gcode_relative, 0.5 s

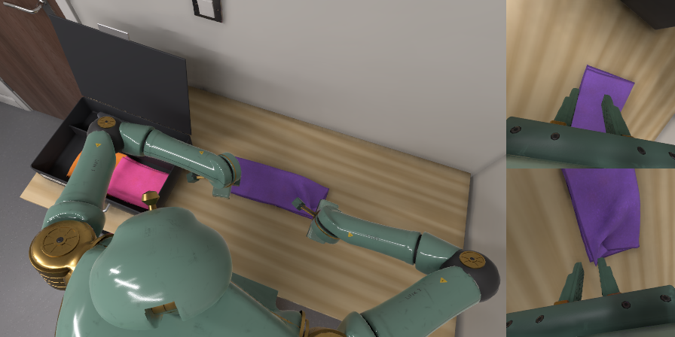R 415 -194 855, 33 8 -94, 94 -3 33, 24. L 416 101 880, 22 11 -97, 95 20 23, 37. Base. Camera 76 -100 1838, 39 13 -91, 36 -93 2

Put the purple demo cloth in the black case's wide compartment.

T1 G91 G1 X-7.7 Y-21.4 Z38.6 A-1.1 B5.8 C0.3 S28.6
T2 G91 G1 X14.1 Y-25.9 Z15.8 A-4.9 B4.1 C15.7 S44.5
